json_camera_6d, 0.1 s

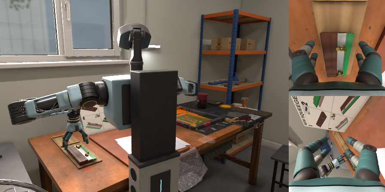R -173 57 1435, -82 53 21, 53 85 -3, 43, tips 19 -30 131, 19 30 131, -19 30 131, -19 -31 131. L -396 275 1204, 0 98 21, 78 -13 61, 107, tips 18 61 131, 19 -62 131, -19 -62 131, -19 62 131. Base. Camera 574, 0 -98 -21
{"right": {"position": [-0.173, 0.057, 1.435], "rotation": [0.198, -0.087, 0.976, 0.534, 0.845, -0.033], "gripper": 0.043, "thumb": [0.019, -0.030, 0.131], "index": [0.019, 0.030, 0.131], "middle": [-0.019, 0.030, 0.131], "ring": [-0.019, -0.031, 0.131]}, "left": {"position": [-0.396, 0.275, 1.204], "rotation": [-0.622, -0.160, 0.766, 0.783, -0.129, 0.609], "gripper": 0.107, "thumb": [0.018, 0.061, 0.131], "index": [0.019, -0.062, 0.131], "middle": [-0.019, -0.062, 0.131], "ring": [-0.019, 0.062, 0.131]}, "base": [0.000, 0.000, 0.000]}

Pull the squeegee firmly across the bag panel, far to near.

{"right": {"position": [-0.173, 0.057, 1.435], "rotation": [0.198, -0.086, 0.976, 0.534, 0.845, -0.033], "gripper": 0.043, "thumb": [0.019, -0.030, 0.131], "index": [0.019, 0.030, 0.131], "middle": [-0.019, 0.031, 0.131], "ring": [-0.019, -0.031, 0.132]}, "left": {"position": [-0.395, 0.290, 1.207], "rotation": [-0.622, -0.161, 0.767, 0.783, -0.130, 0.608], "gripper": 0.107, "thumb": [0.018, 0.061, 0.131], "index": [0.019, -0.061, 0.131], "middle": [-0.019, -0.061, 0.131], "ring": [-0.019, 0.061, 0.131]}, "base": [0.000, 0.000, 0.000]}
